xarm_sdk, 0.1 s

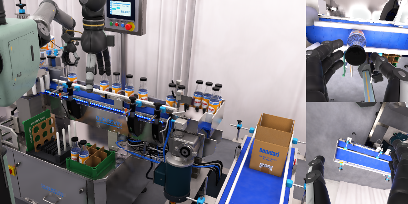R 446 -190 839, 0 0 -100, 0 100 0, 126, tips 0 -75 145, 23 74 147, 0 74 147, -23 74 147. L 5 905 539, 1 7 -100, 92 -39 -2, 52, tips 0 36 145, 23 -34 147, 0 -34 147, -23 -34 146. Base. Camera 660 -1035 1146, -4 91 -40, 100 6 4
right.set_servo_cartesian([445.9, -189.9, 839.4, 179.7, 0.1, 180.0])
right.set_gripper_position(850)
right.move_thumb(0.0, -75.3, 145.1)
right.move_index(23.0, 73.6, 146.7)
right.move_middle(0.0, 73.6, 146.7)
right.move_ring(-23.0, 73.6, 146.7)
left.set_servo_cartesian([4.8, 904.8, 539.1, -178.8, -4.1, 66.8])
left.set_gripper_position(350)
left.move_thumb(0.0, 35.5, 144.8)
left.move_index(23.0, -34.0, 146.7)
left.move_middle(0.0, -34.1, 146.8)
left.move_ring(-23.0, -34.4, 146.2)
base.move(0.0, 0.0, 0.0)

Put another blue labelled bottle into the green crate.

right.set_servo_cartesian([445.8, -189.8, 839.5, 179.7, 0.1, 180.0])
left.set_servo_cartesian([4.7, 904.9, 539.1, -178.8, -4.0, 66.8])
left.set_gripper_position(290)
left.move_thumb(0.0, 30.5, 144.8)
left.move_index(23.0, -29.0, 146.7)
left.move_middle(0.0, -29.1, 146.8)
left.move_ring(-23.0, -29.4, 146.2)
